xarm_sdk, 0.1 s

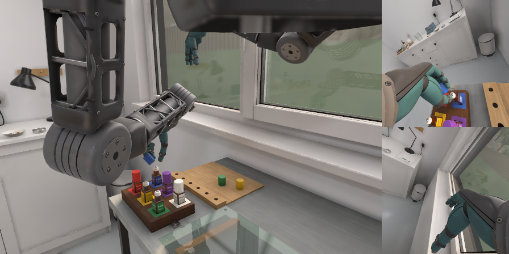R 672 -45 420, 0 0 -100, 100 1 0, 96, tips 15 -12 123, 21 106 124, 4 106 125, -13 107 122. L 428 157 127, 0 0 -100, -63 -77 0, 16, tips 15 -31 124, 24 -62 125, 6 -63 125, -10 -40 66. Camera -325 234 432, 93 -25 -27, -26 -96 -3
right.set_servo_cartesian([671.7, -44.7, 420.5, -179.8, 0.0, 90.5])
right.set_gripper_position(850)
right.move_thumb(15.0, -12.0, 123.1)
right.move_index(21.1, 105.7, 124.2)
right.move_middle(4.0, 106.3, 125.3)
right.move_ring(-12.5, 106.7, 121.6)
left.set_servo_cartesian([428.1, 157.0, 127.2, 180.0, 0.0, -39.4])
left.set_gripper_position(143)
left.move_thumb(15.1, -31.3, 124.0)
left.move_index(24.0, -62.2, 125.2)
left.move_middle(6.4, -62.6, 125.2)
left.move_ring(-10.0, -40.5, 66.1)

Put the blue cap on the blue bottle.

right.set_servo_cartesian([671.7, -44.6, 420.5, -179.8, 0.0, 90.4])
left.set_servo_cartesian([428.0, 157.2, 127.5, 180.0, 0.0, -39.4])
left.set_gripper_position(133)
left.move_thumb(15.1, -33.2, 124.0)
left.move_index(24.0, -60.3, 125.2)
left.move_middle(6.3, -60.2, 125.2)
left.move_ring(-10.0, -40.3, 65.6)
